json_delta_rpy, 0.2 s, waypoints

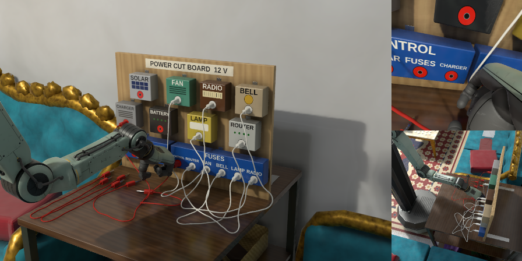R 730 -36 48, 19 33 -92, 93 -35 6, 12, tips 22 35 128, 23 80 130, 8 52 90, -13 48 79. Base. Camera -470 -949 694, 81 50 -31, 52 -85 -1

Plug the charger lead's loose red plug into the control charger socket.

{"arm": {"position": {"x": -15.3, "y": -2.5, "z": -29.1}, "rotation": {"roll": 0.6, "pitch": 1.6, "yaw": 0.6}, "grip": 0.10, "thumb": {"thumb_x": -0.1, "thumb_y": 0.1, "thumb_z": 0.0}, "index": {"index_x": 0.0, "index_y": -2.0, "index_z": 0.0}, "middle": {"middle_x": 0.1, "middle_y": 0.1, "middle_z": 0.2}, "ring": {"ring_x": 0.1, "ring_y": 0.3, "ring_z": 0.3}}, "base": {"forward": 0.2, "left": 0.0, "turn_left": 0.0}}
